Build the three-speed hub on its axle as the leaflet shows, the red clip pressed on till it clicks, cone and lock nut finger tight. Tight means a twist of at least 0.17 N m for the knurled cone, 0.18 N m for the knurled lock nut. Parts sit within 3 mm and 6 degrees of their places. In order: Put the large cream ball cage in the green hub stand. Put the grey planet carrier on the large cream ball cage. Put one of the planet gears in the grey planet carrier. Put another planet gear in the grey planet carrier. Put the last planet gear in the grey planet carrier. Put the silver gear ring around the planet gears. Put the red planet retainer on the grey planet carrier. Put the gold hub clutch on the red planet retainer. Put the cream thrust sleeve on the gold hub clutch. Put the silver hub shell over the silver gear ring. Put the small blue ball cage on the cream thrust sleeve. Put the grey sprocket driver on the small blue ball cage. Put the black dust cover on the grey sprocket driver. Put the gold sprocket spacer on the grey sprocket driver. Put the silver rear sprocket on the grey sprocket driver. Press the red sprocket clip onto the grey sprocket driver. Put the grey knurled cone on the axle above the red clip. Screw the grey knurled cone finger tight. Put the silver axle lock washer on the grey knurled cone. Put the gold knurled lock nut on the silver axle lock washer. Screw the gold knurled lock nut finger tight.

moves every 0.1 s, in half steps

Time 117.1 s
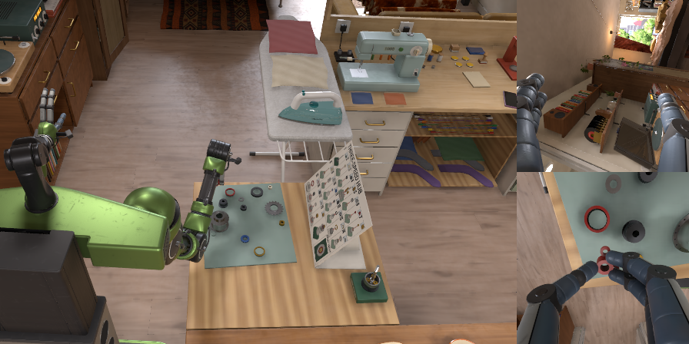C546 R484838568500600501500501400010t500486645i512512646m488513647e463826478 L342758571503468595501595532126t500575645i512426647m488426647e339834468

R576406410497520500500
R584418401497520500500
R590426400497520500500
R594432399498520501500
R599438398498520501500
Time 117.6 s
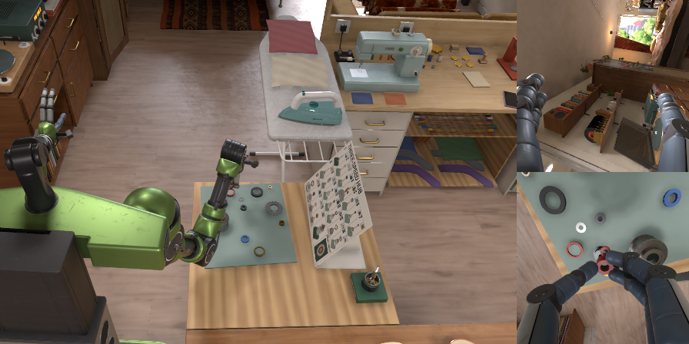C546 R500823550500600501487500401010t500486645i512512646m488513647e470826475 L342758571503468595501595532126t500575645i512426647m488426647e339834468

R602442398500520500500
R603446397499522498500
R606450398499522498500
R607452399497522500500
R608456401498520501500
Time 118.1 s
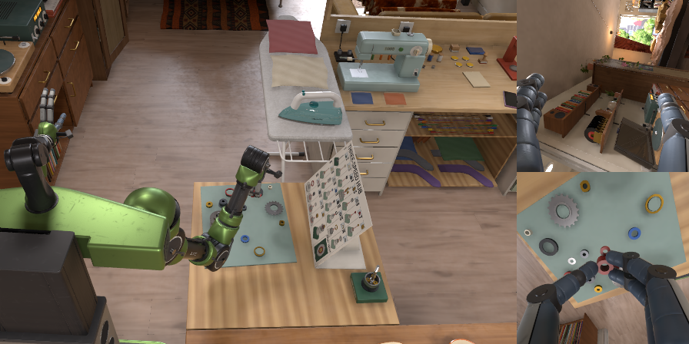C546 R521814531500600500473500404010t500486645i512512646m488513647e481824471 L342758571503468595501595532126t500575645i512426647m488426647e339834468

R610458403500520500500
R612460403499522498500
R612460403499522498500
R615462403499522498500
R616464405500520500500
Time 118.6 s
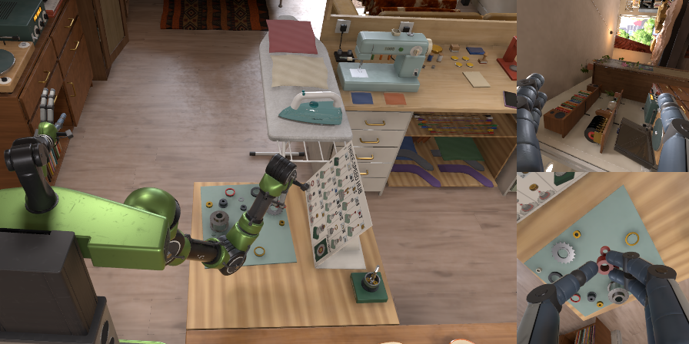C546 R542806514500600500460500408010t500486645i512512646m488513647e494820465 L342758571503468595501595532126t500575645i512426647m488426647e339834468

R618466407500518500500
R619468408500518500500
R620470410499518498500
R621470411499518498500
R622472413499518498500
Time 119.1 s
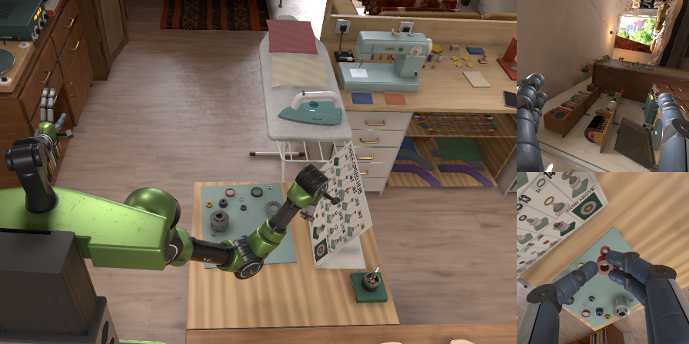C546 R566801497499600500450500414010t500486645i512512646m488513647e508813458 L342758571503468595501595532126t500575645i512426647m488426647e339834468

R622474413499516498500
R625476414500518497500
R625478416502518499500
R629482418502518499500t500505498i500496499m500495498
R628486421500518500500
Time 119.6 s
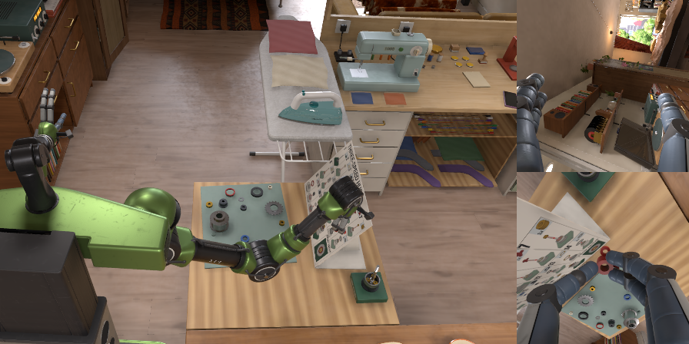C546 R590797482499600500440500420010t500486645i512512647m488513646e521804450 L342758571503468595501595532126t500575645i512426647m488426647e339834468

R629492423499518498500
R631498424500518497500
R630514430500518497500
R624530436500518497500
R602556450500518497500
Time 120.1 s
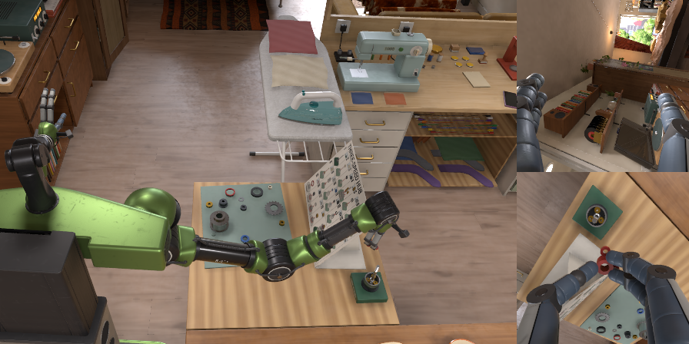C546 R615799469499600500431499428010t500486645i512512647m488513646e531790443 L342758570503468595501595532126t500575645i512426647m488426647e339834468

R573576464500516497500
R542582479500514497500
R520572490500510497500
R506550495
R500526497499504498500
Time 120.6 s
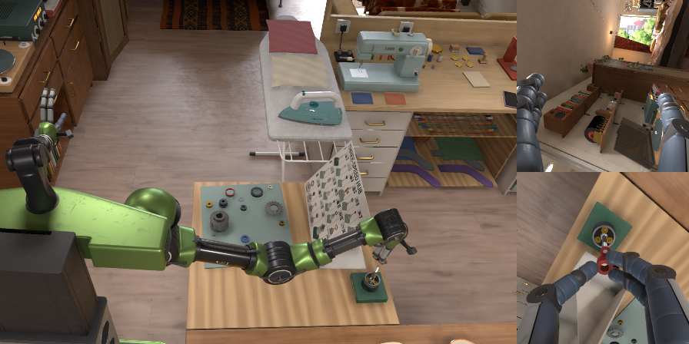C546 R622813465499600500426500433010t500486645i512512647m488513646e531790440 L342758571503468595501595532126t500575645i512426647m488426647e339834468

R499510498499502498500
hold
R497498500
hold
hold
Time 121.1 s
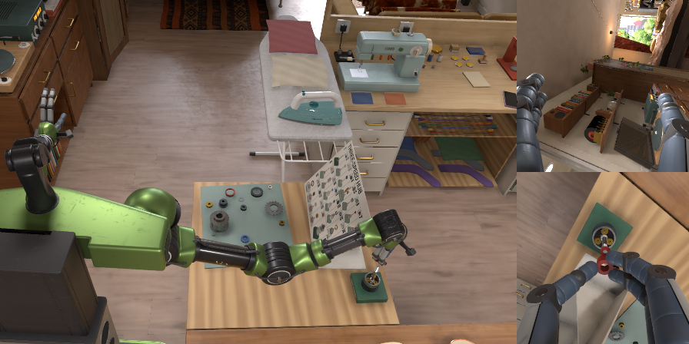C546 R623814465500600500425500433010t500486645i512512647m488513646e531791440 L342758571503468595501595532126t500575645i512426647m488426647e339834468

R496500498499508498500
R496502498500514497500
R496504498500520497500
R496508498500522497500
R496514498499518498500
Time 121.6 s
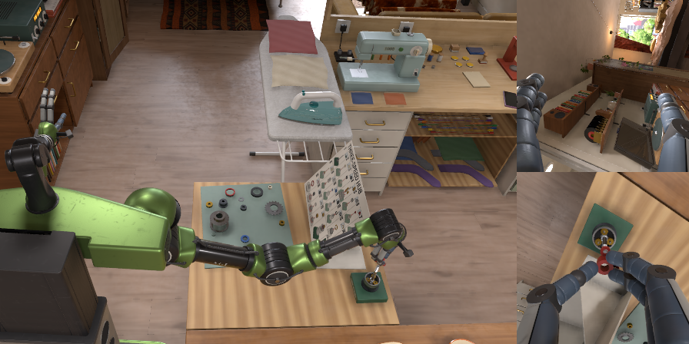C546 R622815465501600500419501441010t500486645i512512647m488513646e530793441 L342758571503468595501595532126t500575645i512426647m488426647e339834468

R496522498
R496526498
R498528497
R498524497
R499518498
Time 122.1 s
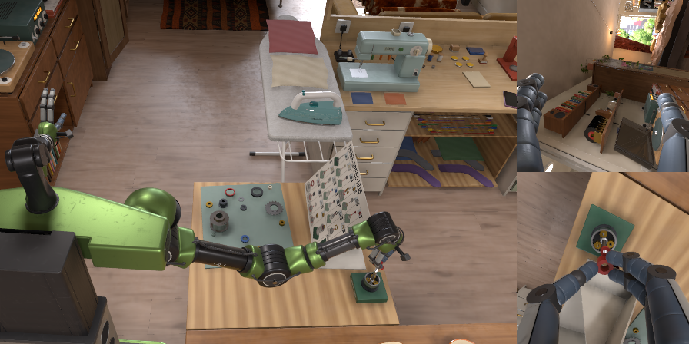C546 R622820465501600499417501444010t500486645i512512647m488513646e528796441 L342758571503468595501595532126t500575645i512426647m488426647e339834468

R499512498
R497510500
R497508500
R497510500
R498516497
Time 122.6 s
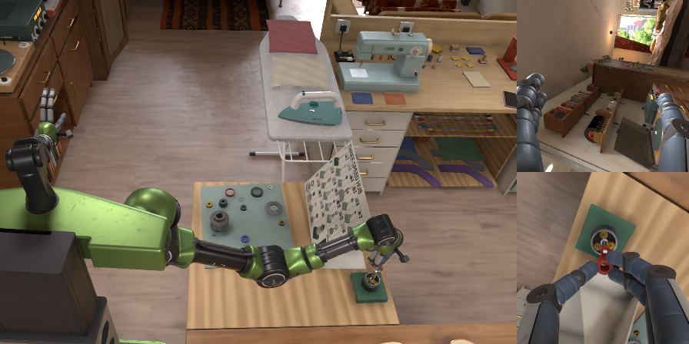C546 R622822465501600499417501444010t500486645i512512647m488513646e527797441 L342758571503468595501595532126t500575645i512426647m488426647e339834468

R498524497
R498538497
R499550498
R499564498
R499570498
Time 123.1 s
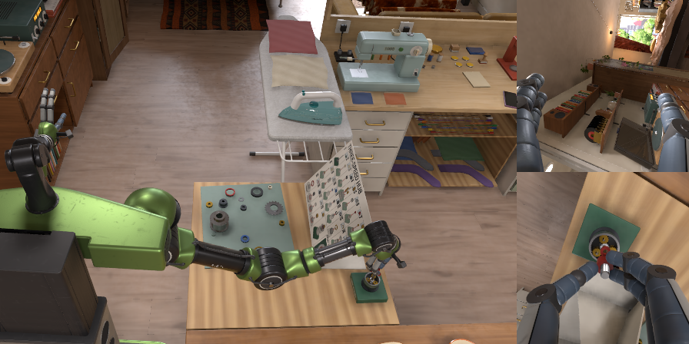C546 R622831465501600499417501444010t500486645i512512647m488513646e526800441 L342758571503468595501595532126t500575645i512426647m488426647e339834468

R496568498
R496558498
R499544498
R499532498
R499520498
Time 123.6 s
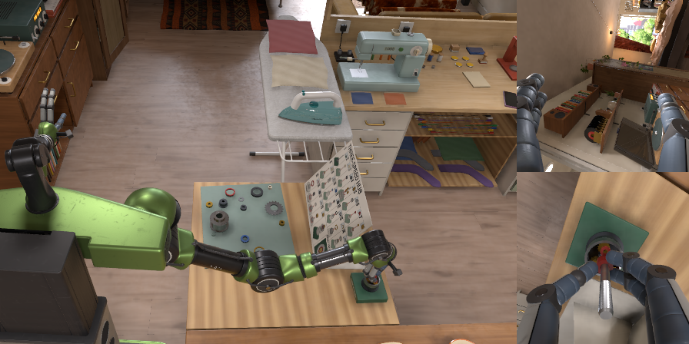C546 R622841465501600499417501444010t500486645i512512647m488513646e524803441 L342758571503468595501595532126t500575645i512426647m488426647e339834468

R496510498500498500500
R496504498500488500500
R499504498500478500500
R499504498500468500500
R499504498500466500500
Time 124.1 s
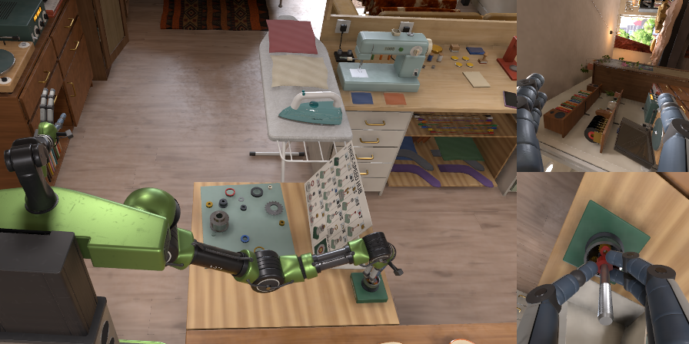C546 R622842465501600499424500435010t500486645i512512647m488513646e524802440 L342758571503468595501595532126t500575645i512426647m488426647e339834468

R499502498502472499500
hold
hold
hold
R497496500
hold
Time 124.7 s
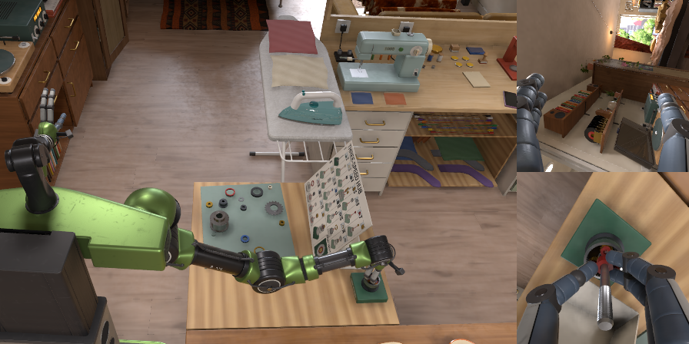C546 R622842465502600500431501428010t500486645i512512647m488513646e525801439 L342758571503468595501595532126t500575645i512426647m488426647e339834468

Rt500504498m500497499
Rt500501500i500499500m500499500
Rt500499500i500501500m500501500
Rt500498500i500502500m500502500
Rt500497500i500504500m500503500
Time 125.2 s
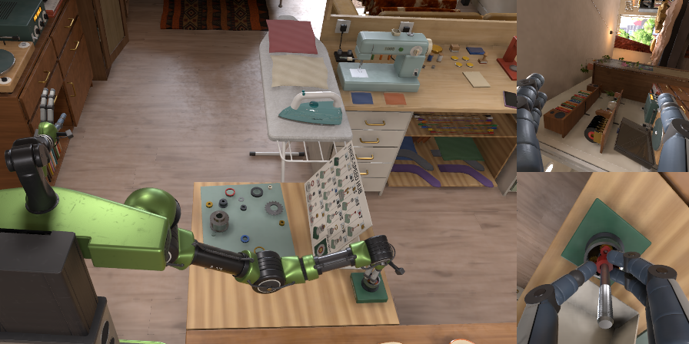C546 R622842465502600500431501428013t500484645i512514647m488514646e525802439 L342758571503468595501595532126t500575645i512426647m488426647e339834468

Rt500496500i500505500m500505500
Rt500497500
hold
Ri500503500
Ri500502500
Rt500499500m500501500
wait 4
R496498498
hold
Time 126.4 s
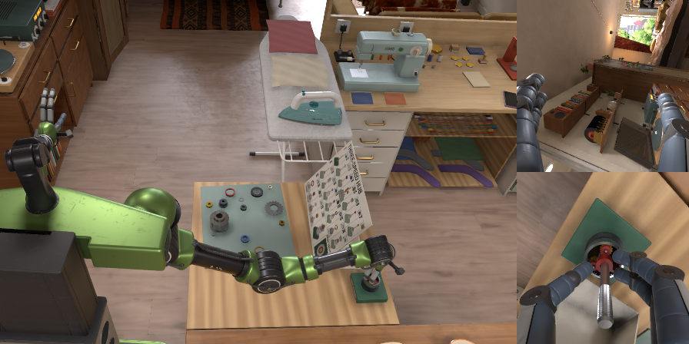C546 R622842465502600500431501428023t500480645i512520647m488519646e525802439 L342758571503468595501595532126t500575645i512426647m488426647e339834468

hold
hold
R496480498
R496462498
R496438498
R499422498
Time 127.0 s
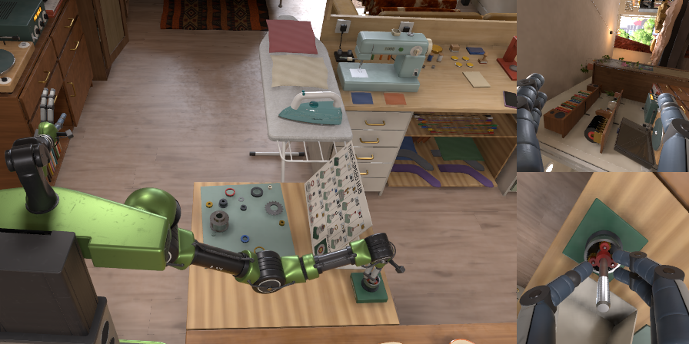C546 R622838465502600500431501428023t500480645i512520647m488519646e525801439 L342758571503468595501595532126t500575645i512426647m488426647e339834468

R499404498
R495398496t500498500i500501499m500502500
R476406490500496503500
R450426482500492503500i500501500m500501500
R412454475500486503500
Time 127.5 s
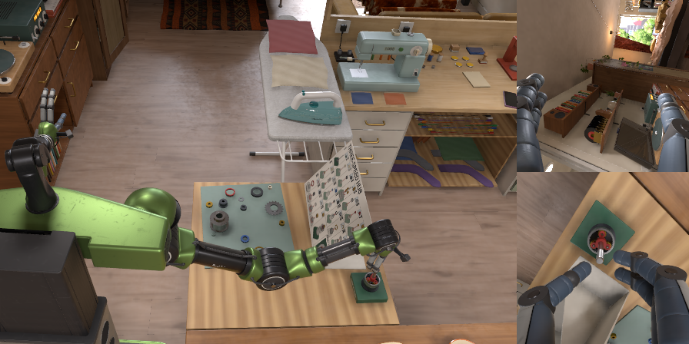C546 R619821465502600500432501427026t500478645i512520646m488521646e527798439 L342758571503468595501595532126t500575645i512426647m488426647e339834468

R383478472498484501500
R361494475500482500500
R350506481498480501500
R345514492500480503500
R345520502500480503500
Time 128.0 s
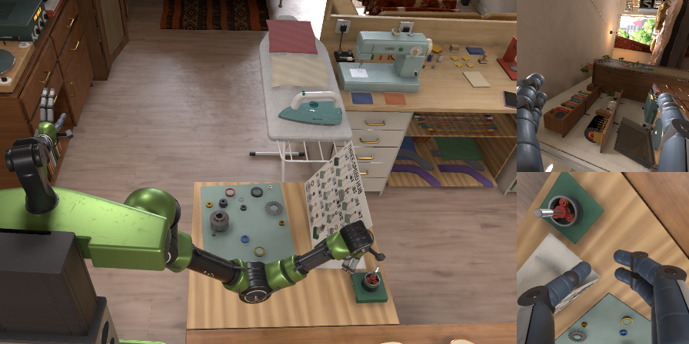C546 R595819461502600499441501420026t500478645i512521647m488521646e514814436 L342758571502468595501595532126t500575645i512426647m488426647e339834468

R346522516500480503500
R350526528500480503500
R355528546500480503500
R362532561501480504500
R373534578501480504500
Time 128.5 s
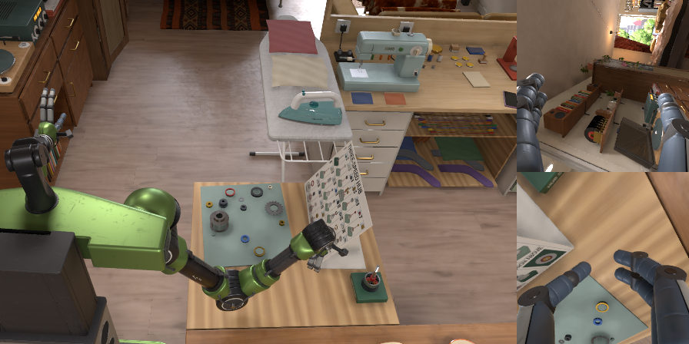C546 R568824467502600500451501413026t500478645i512521647m488521646e497828438 L342758571503468595501595532126t500575645i512426647m488426647e339834468

R384536592500480503500
R400538608501480502500
R414538620501480502500
R430540628501480502500
R445540635501480502500
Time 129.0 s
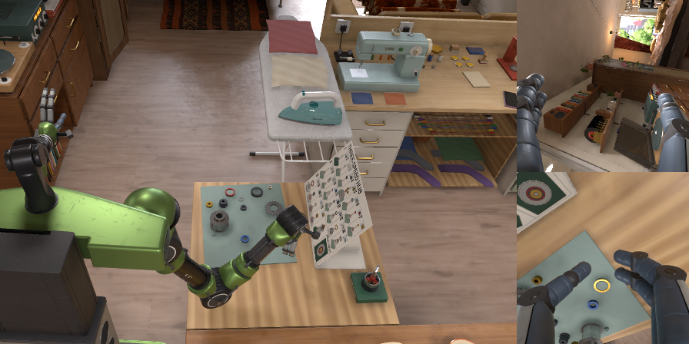C546 R549832487501600500463500407026t500478645i512521647m488521646e484833443 L342758571503468595501595532126t500575645i512426647m488426647e339834468

R460542638501480502500
R472542642501480502500
R485544642502480499500
R495546642502480499500
R504554638502480499500
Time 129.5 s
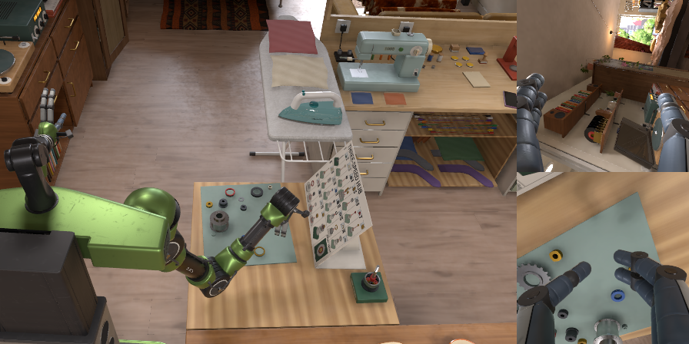C546 R544840514500600499476499403026t500478645i512521647m488521646e482832453 L342758571503468595501595532126t500575645i512426647m488426647e339834468

R511560631503480500500
R514566604503482500500
R513568575503484500500
R508550541
R504530519
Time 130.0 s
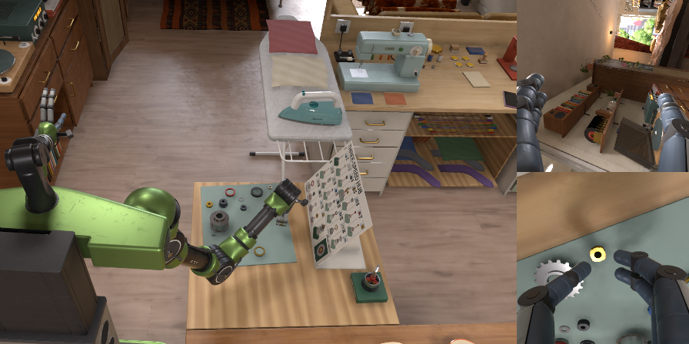C546 R546853533499600499487499401026t500478645i512521647m488521646e485827461 L342758571503468595501595532126t500575645i512426647m488426647e339834468

hold
hold
hold
hold
R500502500
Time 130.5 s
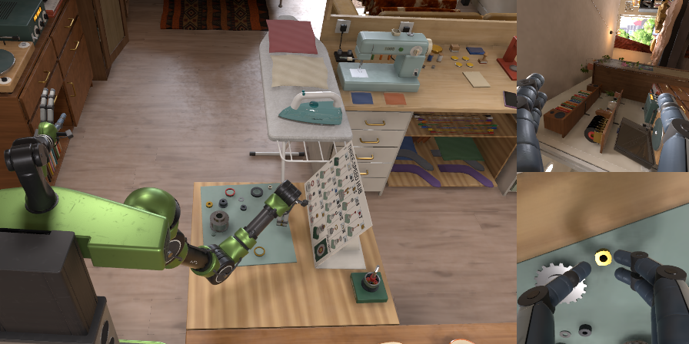C546 R546854534500600500488500401026t500478645i512521647m488521646e485827461 L342758571503468595501595532126t500575645i512426647m488426647e339834468

R503506500
R501512502
R500514500
R499518498
R499518498
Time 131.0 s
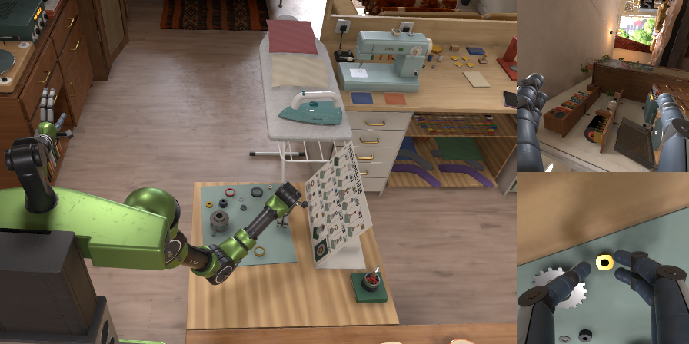C546 R547857534500600500488500401026t500478645i512521647m488521646e485828461 L342758571503468595501595532126t500575645i512426647m488426647e339834468

R499516498
R499510498
hold
hold
hold
Rt500504500i500495500m500496500
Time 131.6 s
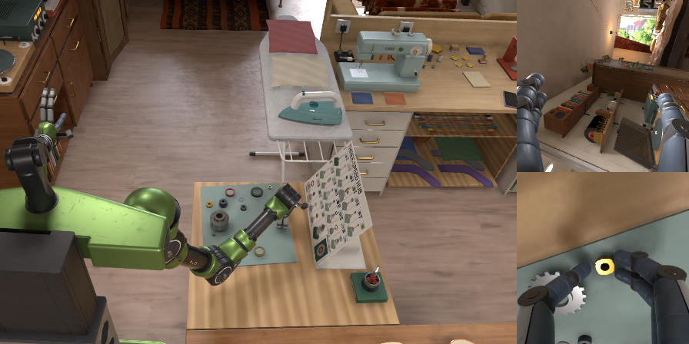C546 R547859534500600500488500401026t500478645i512521647m488521646e484828460 L342758571503468595501595532126t500575645i512426647m488426647e339834468

hold
Rt500504500i500495500m500496500
Rt500504500i500494500m500496500
Rt500504500i500495500m500496500
Rt500504500i500494500m500496500
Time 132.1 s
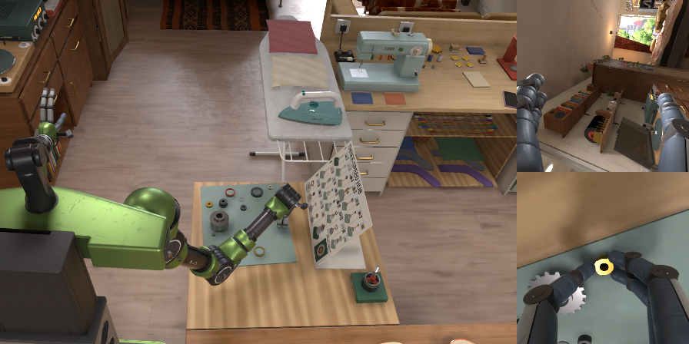C546 R547859534500600500488500401015t500483645i512514647m488515646e484828460 L342758571503468595501595532126t500575645i512426647m488426647e339834468

Rt500499500i500499499m500495500
R499500498t500502499i500497498m500499499
Rt500505498i500496498m500498499
Rm500499499
hold
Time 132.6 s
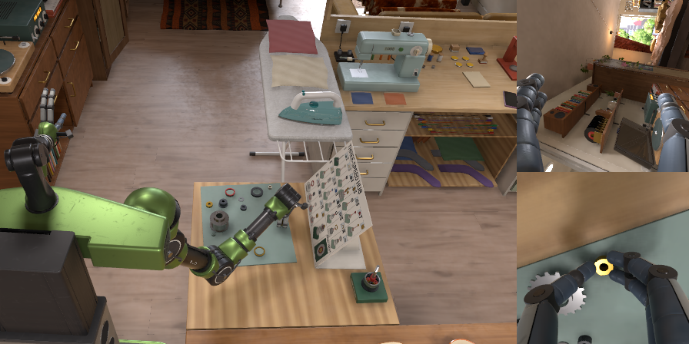C546 R547859534500600500488500401013t500484645i512513646m488514646e484828460 L342758571503468595501595532126t500575645i512426647m488426647e339834468

hold
R499488498m500498499
R498476497
R498460497499502498500
R497446490499504498500
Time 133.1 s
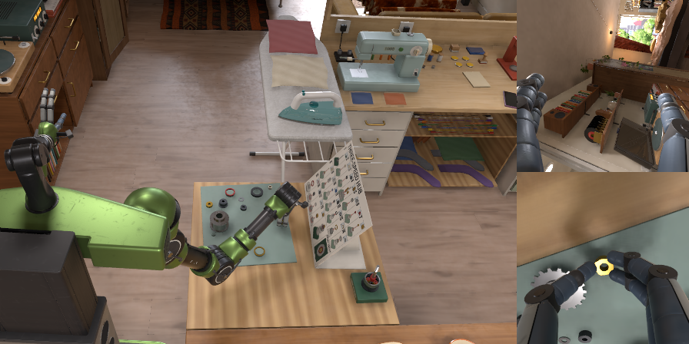C546 R547856534500600500487500401013t500484645i512513647m488514646e485828460 L342758571503468595501595532126t500575645i512426647m488426647e339834468

R498432474499506498500
R499418454500508500500
R504410428500508500500
R510404406500510500500
R519406390500512500500
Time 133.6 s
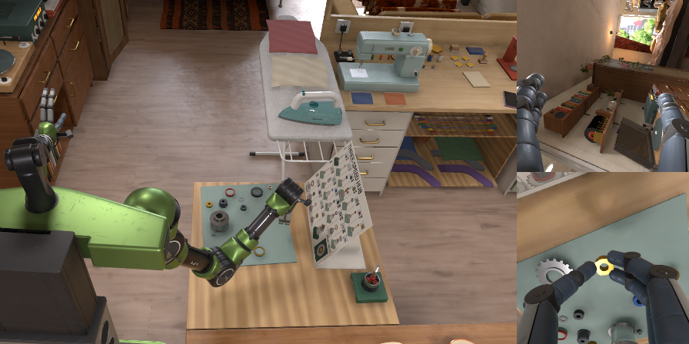C546 R548841523500600500482500402013t500484645i512513647m488514646e486828459 L342758571503468595501595532126t500575645i512426647m488426647e339834468

R527408381500512500500
R535414378500512500500
R544418377498512501500
R554420377498512501500
R563424380498512501500
